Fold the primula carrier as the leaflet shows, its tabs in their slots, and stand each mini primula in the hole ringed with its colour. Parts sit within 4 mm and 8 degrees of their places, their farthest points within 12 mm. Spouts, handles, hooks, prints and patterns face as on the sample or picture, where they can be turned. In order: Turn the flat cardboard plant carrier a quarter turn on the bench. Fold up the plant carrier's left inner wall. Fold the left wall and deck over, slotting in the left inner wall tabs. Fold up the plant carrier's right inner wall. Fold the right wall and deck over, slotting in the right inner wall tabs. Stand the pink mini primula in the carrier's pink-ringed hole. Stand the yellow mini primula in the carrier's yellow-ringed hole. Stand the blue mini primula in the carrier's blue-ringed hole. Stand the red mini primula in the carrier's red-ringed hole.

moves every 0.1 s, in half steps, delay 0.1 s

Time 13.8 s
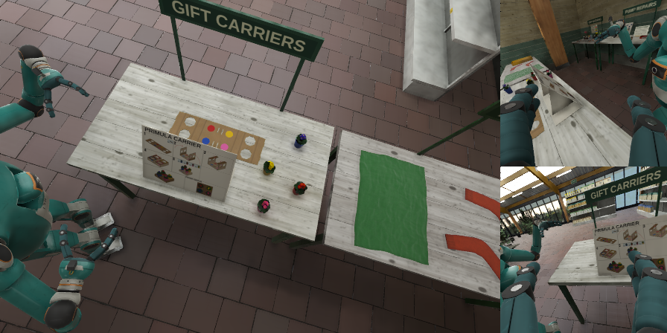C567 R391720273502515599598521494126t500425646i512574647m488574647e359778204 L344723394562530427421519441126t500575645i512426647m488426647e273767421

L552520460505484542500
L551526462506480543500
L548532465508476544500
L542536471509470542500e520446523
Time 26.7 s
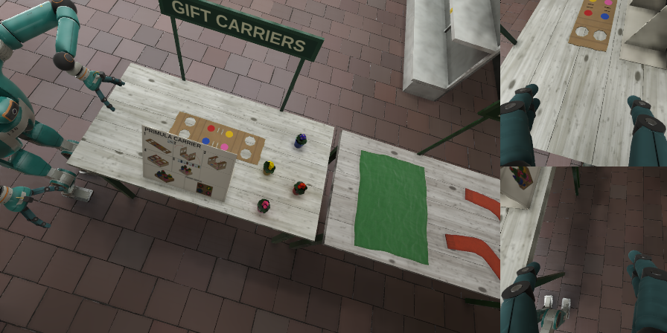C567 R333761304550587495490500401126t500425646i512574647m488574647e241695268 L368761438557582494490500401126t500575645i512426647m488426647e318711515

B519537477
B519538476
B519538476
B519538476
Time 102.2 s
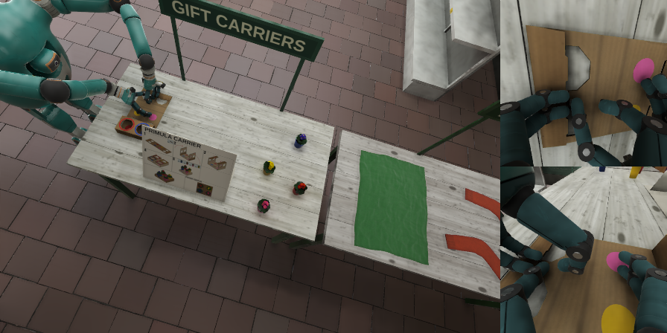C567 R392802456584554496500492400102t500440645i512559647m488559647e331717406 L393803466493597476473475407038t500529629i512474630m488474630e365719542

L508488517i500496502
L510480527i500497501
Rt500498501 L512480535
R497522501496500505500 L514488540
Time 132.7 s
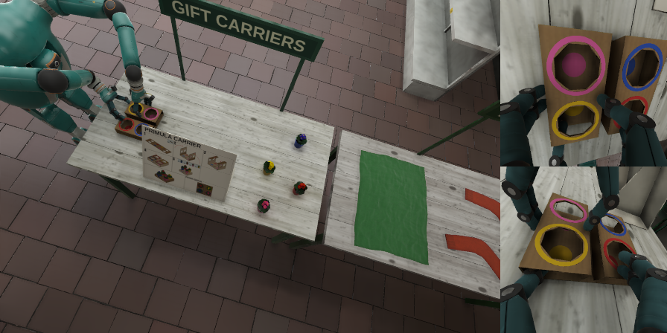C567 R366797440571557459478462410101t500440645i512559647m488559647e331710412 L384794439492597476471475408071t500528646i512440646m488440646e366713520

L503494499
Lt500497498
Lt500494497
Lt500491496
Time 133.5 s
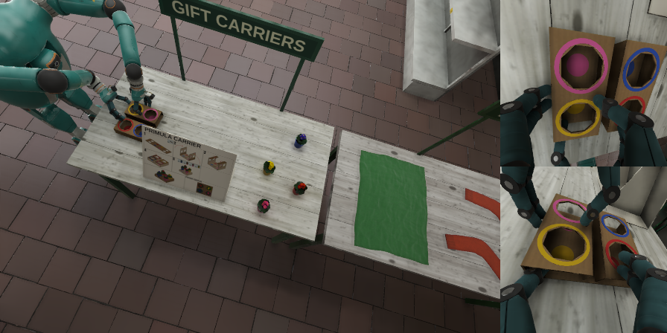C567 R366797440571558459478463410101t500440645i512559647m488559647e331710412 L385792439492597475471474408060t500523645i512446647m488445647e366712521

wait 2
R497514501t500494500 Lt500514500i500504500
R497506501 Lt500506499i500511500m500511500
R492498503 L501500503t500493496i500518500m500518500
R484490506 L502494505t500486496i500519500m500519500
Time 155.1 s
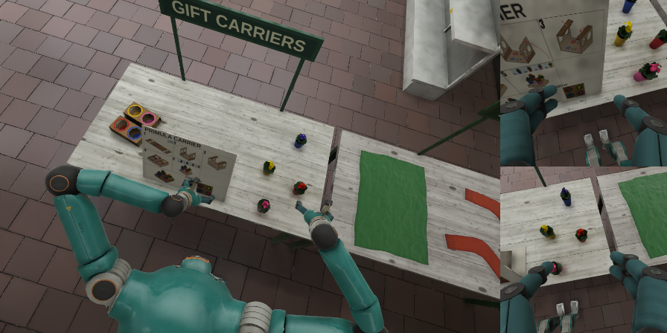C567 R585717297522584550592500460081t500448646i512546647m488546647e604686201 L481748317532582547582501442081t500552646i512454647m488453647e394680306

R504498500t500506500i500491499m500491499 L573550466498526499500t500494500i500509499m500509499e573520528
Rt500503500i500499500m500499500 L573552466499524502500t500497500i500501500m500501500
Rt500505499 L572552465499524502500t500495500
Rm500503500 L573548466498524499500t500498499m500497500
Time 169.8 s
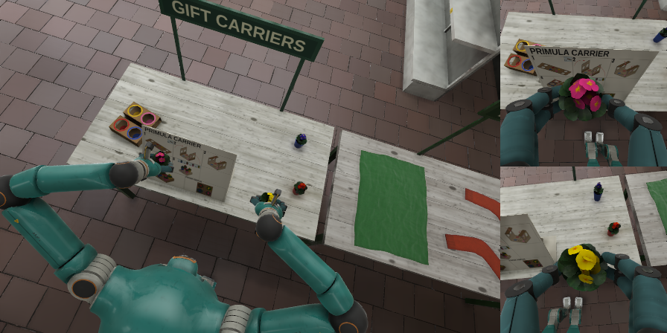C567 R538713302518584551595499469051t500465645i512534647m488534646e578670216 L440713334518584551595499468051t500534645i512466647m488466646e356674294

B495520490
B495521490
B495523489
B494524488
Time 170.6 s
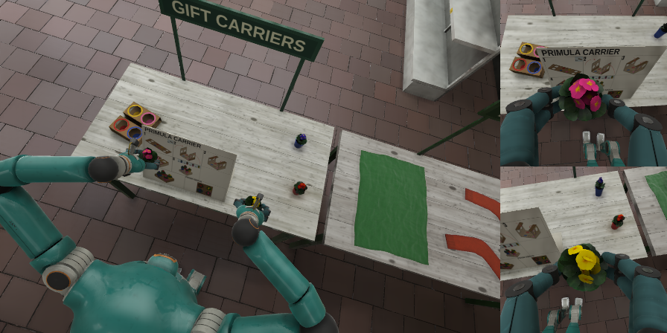C567 R523713298521584550593499462051t500465645i512534647m488534646e557670210 L429713337521584550592499462051t500534645i512466647m488466646e341674303

B493529486
B493530485
B493530485
B493531484
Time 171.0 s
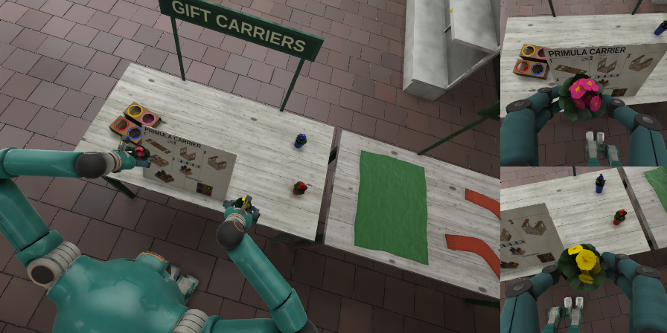C567 R514713296523584549591499458051t500465645i512534647m488534646e543670206 L421713339524584549591499458051t500534645i512466647m488466646e332674309

B492532484
B492533484
B492534484
B492534483
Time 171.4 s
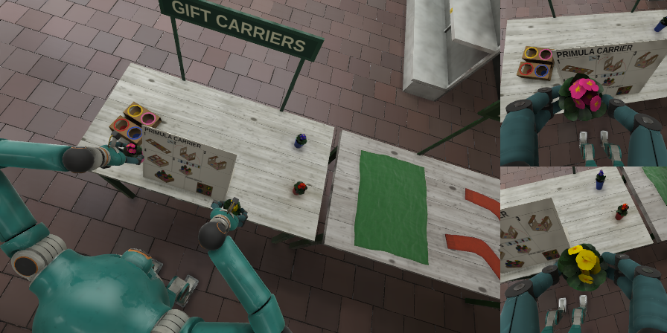C567 R504713294526584548589499453051t500465645i512534647m488534646e528670203 L413713342526584548588499453051t500534645i512466647m488466646e322674317

B492535483
B492536482
B492536482
B491536482
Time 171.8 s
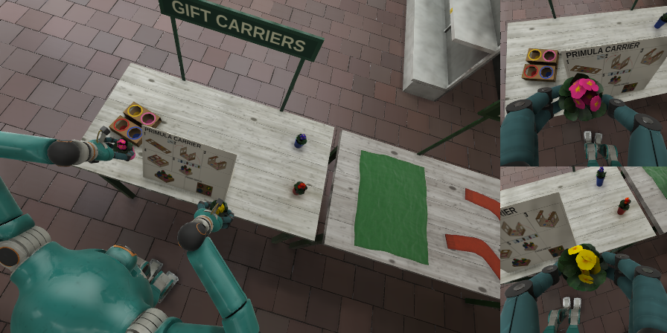C567 R492713293528584546586499449051t500465645i512534647m488534646e512670201 L404713346528584546586499448051t500534645i512466647m488466646e312674325

B491537482
B491538481
B491539481
B491539481
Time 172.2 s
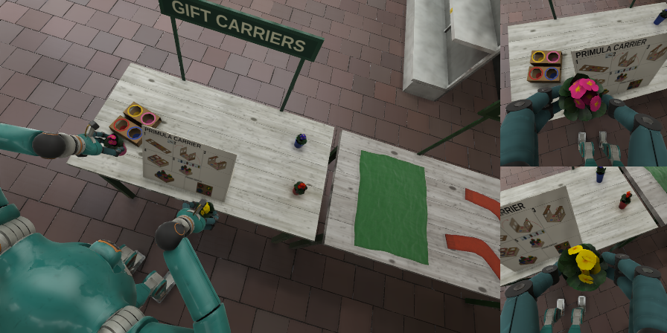C567 R480713292531584545583499444051t500465645i512534647m488534646e494670199 L395713350531584545583499444051t500534645i512466647m488466646e302674335

B491539481
B491539480
B491539480
B491540480
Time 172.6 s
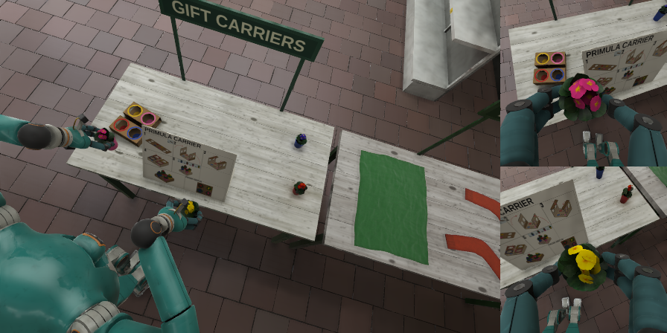C567 R467713292534584543579499439051t500465645i512534647m488534646e475670198 L386713355534584543579499439051t500534645i512466647m488466646e292674346

B491541480
B491541480
B491540480
B490540480
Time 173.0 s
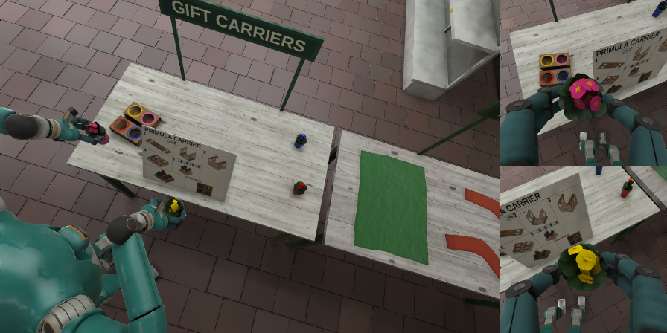C567 R454713294536584541575499434051t500465645i512534647m488534646e456670199 L377713361536584540575499434051t500534645i512466647m488466646e282674358

B490541480
B491541480
B491540480
B491541480
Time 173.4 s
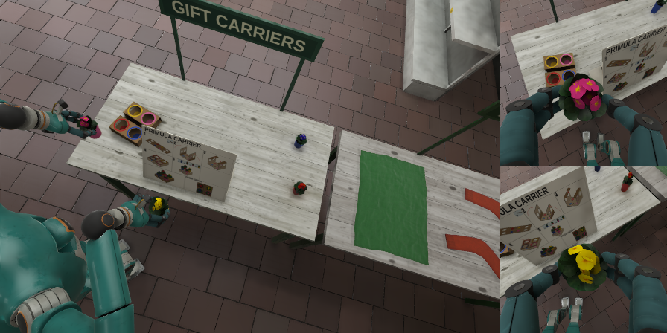C567 R440713295539584538571499430051t500465645i512534647m488534646e437670201 L368713368539584538571499429051t500534645i512466647m488466646e273674370

B490541480
B490540480
B491540480
B491540480
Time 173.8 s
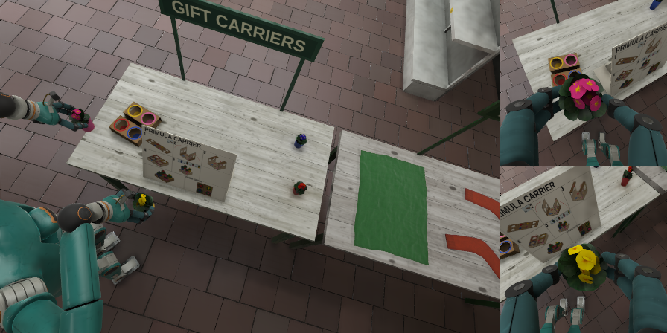C567 R427713298541584536566499425051t500465645i512534647m488534646e418670204 L359713374541584536566499425051t500534645i512466647m488466646e265674383

B491540480
B491539481
B491539481
B491539481
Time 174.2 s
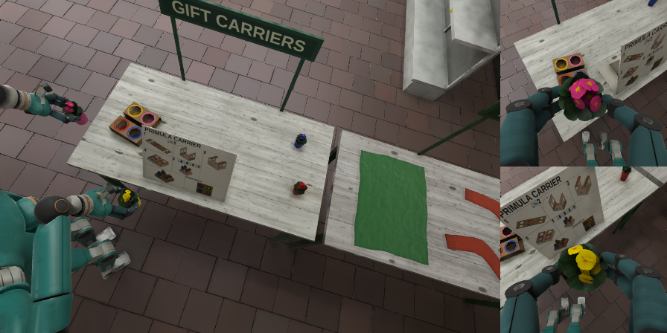C567 R417713301543584533562499422051t500465645i512534647m488534646e404670207 L353713381543584533562499422051t500534645i512466647m488466646e260674393

B491539481
B491538481
B491537481
B491537481
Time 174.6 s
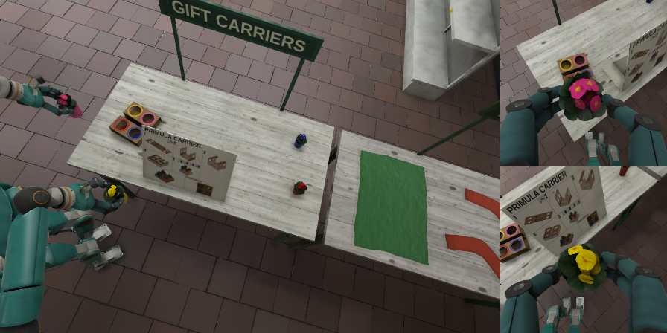C567 R403713305545584531557499418051t500465645i512534647m488534646e382670213 L345713389545584530557499418051t500534645i512466647m488466646e252674409

B492537482
B492536483
B492535483
B492534483
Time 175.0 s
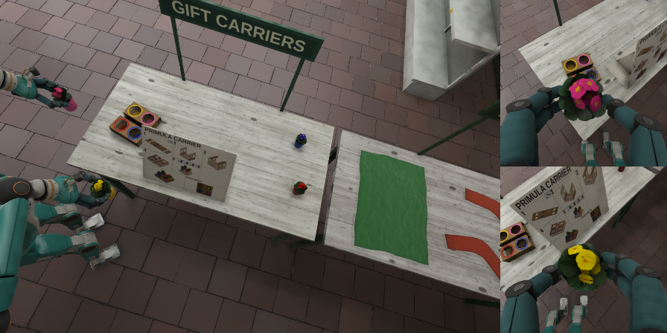C567 R392713310547584528552499415051t500465645i512534647m488534646e366670219 L339713397547584528552499415051t500534645i512466647m488466646e247674421

B492533483
B492532484
B492532484
B493532485
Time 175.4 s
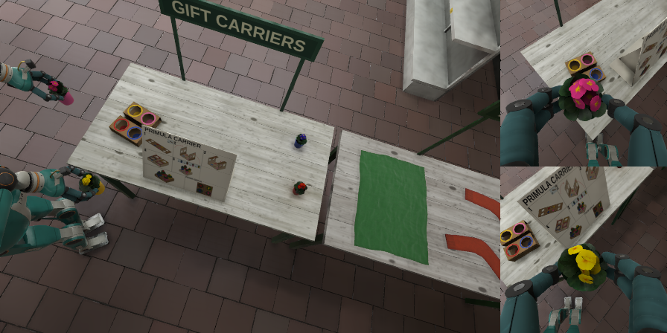C567 R382713314548584526548499412051t500465645i512534647m488534646e352670224 L333713404548584525548499412051t500534645i512466647m488466646e243674433

B493531485
B493529485
B493528486
B494528486
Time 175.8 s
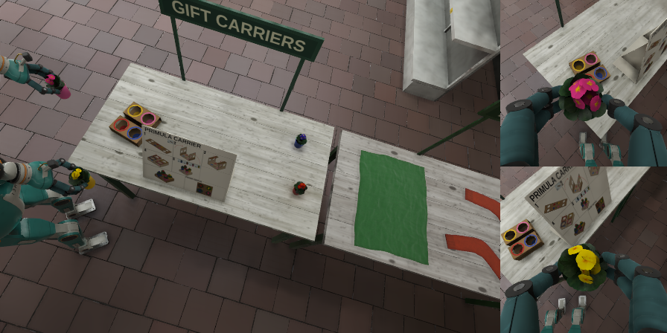C567 R374713318549584523544499410051t500465645i512534647m488534646e342670229 L329713410549584523544499410051t500534645i512466647m488466646e241674441

B494527487
B494526487
B494525488
B494523488
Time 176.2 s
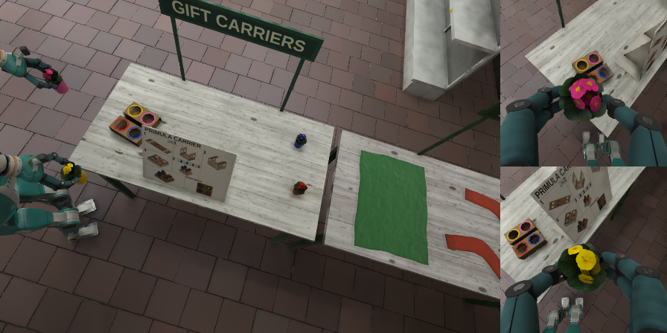C567 R366713323550584521540499408051t500465645i512534647m488534646e328670236 L325713417550584521540499408051t500534645i512466647m488466646e238674453

B494522489
B495522489
B495521490
B495519491
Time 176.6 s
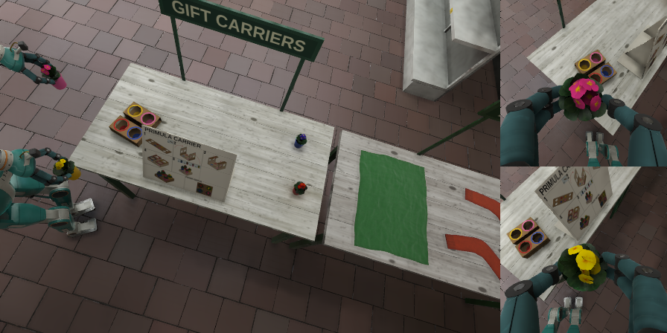C567 R360713326551584520537499407051t500465645i512534647m488534646e321670240 L322713421551584520537499407051t500534645i512466647m488466646e237674459

B496518491
B496517491
B496516492
B496514493
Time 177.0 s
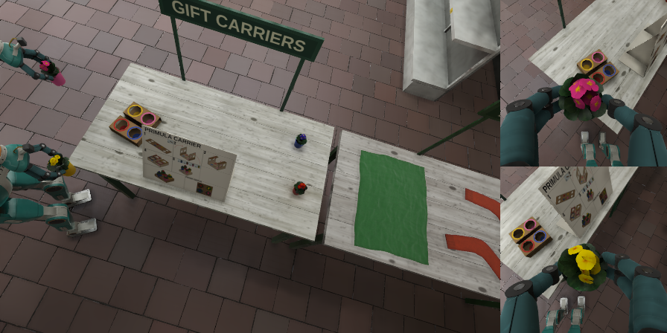C567 R355713330551584518534499406051t500465645i512534647m488534646e312670245 L320713426551584518534499406051t500534645i512466647m488466646e235674467

B497513493
B497512494
B497511495
B498510495
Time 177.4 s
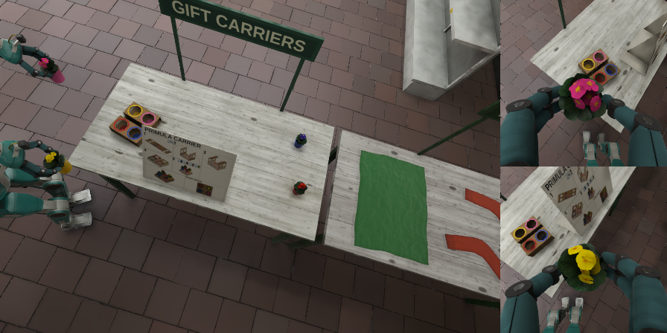C567 R352713332552584517533499405051t500465645i512534647m488534646e308670248 L318713429552584517532499405051t500534645i512466647m488466646e235674471

B498509496
B498507497
B499506497
B499505497
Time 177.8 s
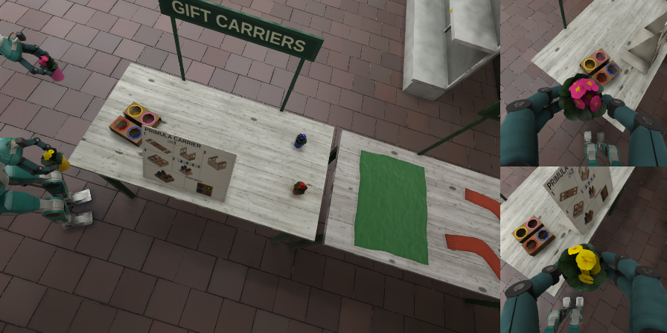C567 R349713334552584516531499405051t500465645i512534647m488534646e305670250 L317713431552584516531499405051t500534645i512466647m488466646e234674474

hold
B499502499
hold
B501502498
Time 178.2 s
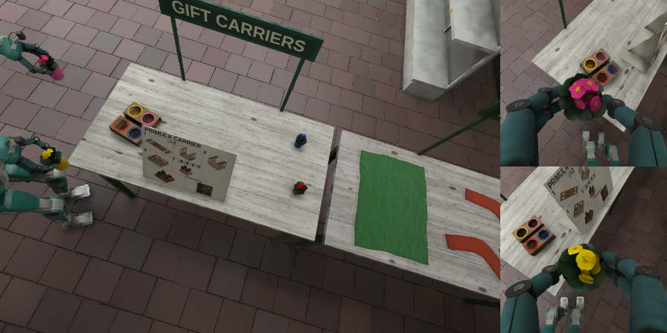C567 R348713334552584516531499405051t500465645i512534647m488534646e304670251 L317713432552584516530499405051t500534645i512466647m488466646e234674476

Lt500492499i500508498 B503506496
B505511492
B507515489
B509519486
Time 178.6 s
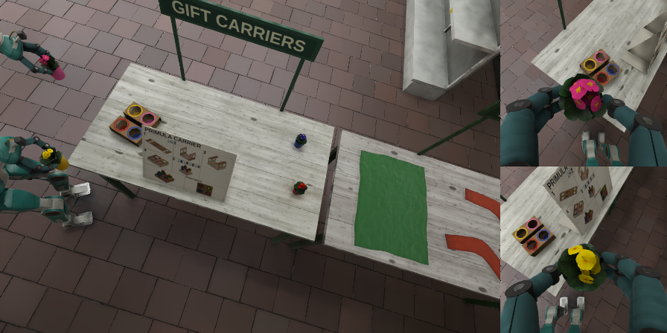C567 R349713335552584515529499404051t500465645i512534647m488534646e302670254 L319713434552584515529499404051t500535646i512466646m488467646e238674480

Rt500510498i500493499m500494500 B510523483
B512526481
B513529478
B514531476
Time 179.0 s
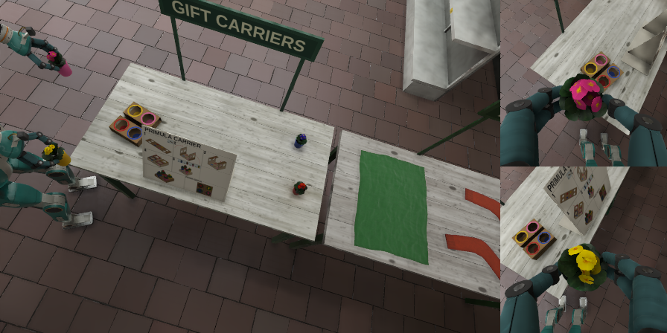C567 R349713340553584513524499403051t500466645i512534647m488535647e298670262 L325713440553584512524499403051t500535646i512467646m488467646e247674491

B516533475
B517535474
B517536473
B517536473
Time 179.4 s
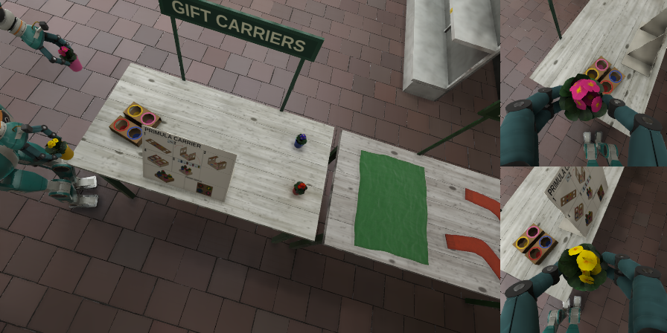C567 R350713346554584509517499401051t500466645i512534647m488535647e294670270 L333713447554584509517499401051t500535646i512467646m488467646e257674502

B517537472
B516536473
B516535473
B516533475
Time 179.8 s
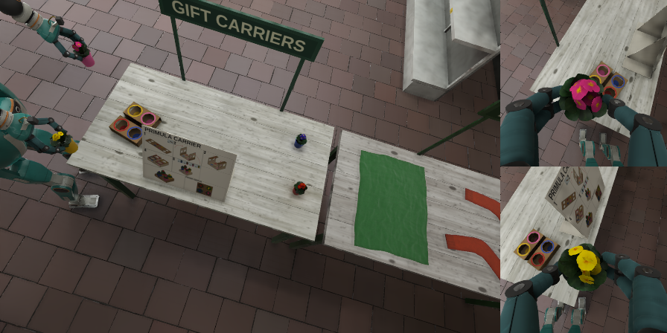C567 R352713354554584504508499400051t500466645i512534647m488535647e289670284 L345713456554584503507499400051t500535646i512467646m488467646e277674519

B515531476
B513529478
B512526480
B510523483
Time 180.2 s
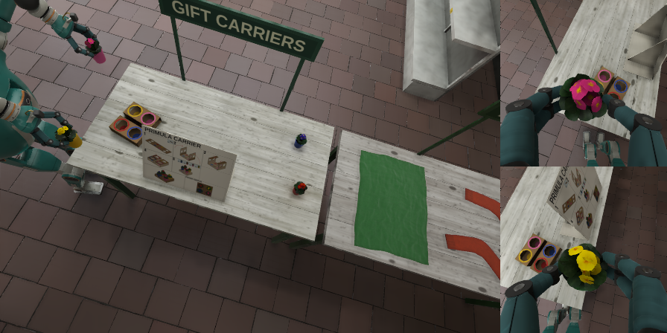C567 R355713359554584500501499400051t500466645i512534647m488535647e287670292 L354713461554584500501499400051t500535646i512467646m488467646e287674527

B509519486
B507515489
B505511491
B503507495
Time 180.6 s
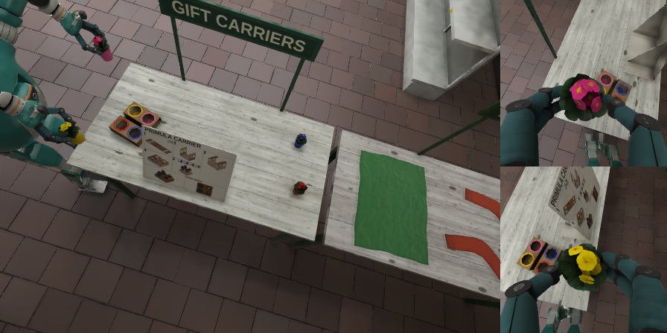C567 R356713363554584497496499400051t500466645i512534647m488535647e285670300 L360713465554584497496499400051t500535646i512467646m488467646e298674535

hold
hold
hold
hold
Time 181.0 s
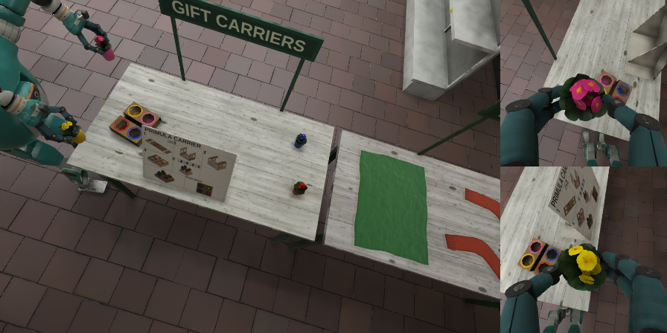C567 R356713363554584497496499400051t500466645i512534647m488535647e285670300 L361713465554584497495499400051t500535646i512467646m488467646e298674535

hold
L507512494500502500500
L514526484500506500500
L524544474500508500500
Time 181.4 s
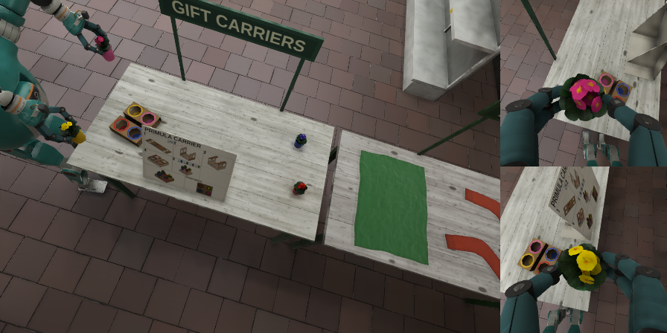C567 R356713363554584497496499400051t500466645i512534647m488535647e285670300 L361714465554584496495499400051t500535646i512467646m488467646e299675535

L532558464500512500500
L538570461500514500500
L542574458501514498500
L542574458501514498500e547520471
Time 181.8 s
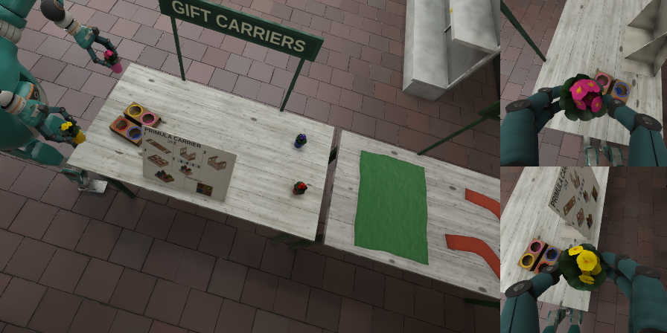C567 R356713363554584497496499400051t500466645i512534647m488535647e285670300 L369729456553584491485499401051t500535646i512467646m488467646e309679529

L541574455500516500500e546520469
L541574455500516500500e547526467
L542578458501516498500e548530465
L542578458501516498500e546538464
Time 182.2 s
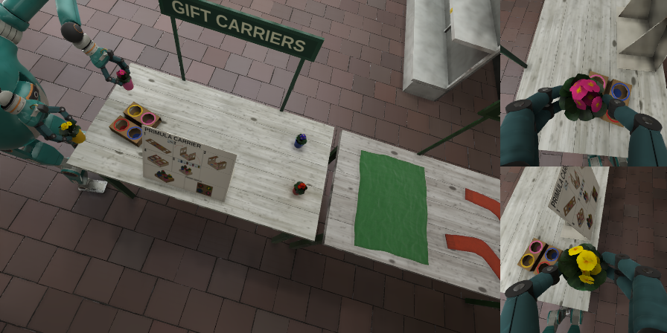C567 R356713363554584497496499400051t500466645i512534647m488535647e285670300 L377743447552584486475500403051t500535646i512467646m488467646e317682524

L543570456499516497500e542534462
L540576457500514500500
L540578457500514500500
L538572461500514500500
